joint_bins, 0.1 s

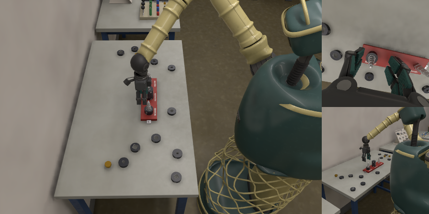R joints 139 25 34 113 -52 -53 50, 673 -130 137, 0 0 -100, 4 -100 0, 66. Torso joints 613. Base. Camera 509 769 1153, 5 -64 -77, -100 -8 1

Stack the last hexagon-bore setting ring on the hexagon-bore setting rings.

124 119 132 123 132 129 136 151 128 128 128 128
